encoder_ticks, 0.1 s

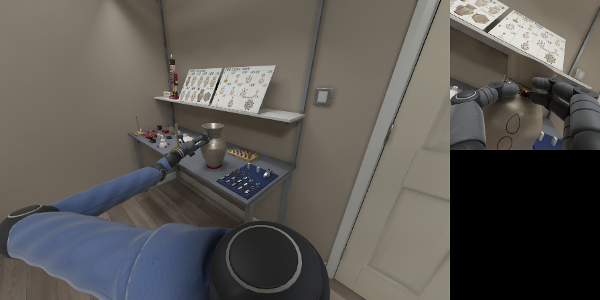R joints 81 -3 99 99 -21 21 -17, 490 -989 967, -41 -87 28, -78 49 38, 21, tips 0 -23 158, 15 20 160, -15 21 160. Torso joints 432. Base. Head -72 22. Camera 84 -94 1285, 28 -88 -38, -95 -31 0
2967,2019,3174,3180,1806,2282,1849,21,0,-23,158,15,20,160,-15,21,160,432,0,0,2048,1227,2302

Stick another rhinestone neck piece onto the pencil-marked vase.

2966,2017,3174,3180,1805,2284,1850,21,0,-23,159,15,20,160,-15,21,160,432,0,0,2048,1228,2302
